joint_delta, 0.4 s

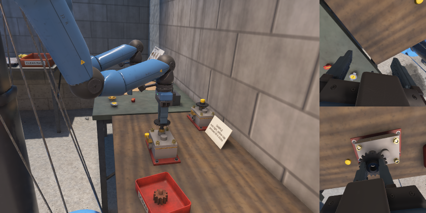R joints -32 16 85 0 -101 31, 466 21 146, 0 0 -100, 0 -100 0, 29. L joints 23 -1 111 0 -109 -67, 395 347 171, 0 0 -100, -70 -71 0, 94. Torso joints 823. Base. Camera 257 -781 517, 22 91 -36, 97 -22 4

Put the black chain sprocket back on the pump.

R501500485500516499471 B500500500
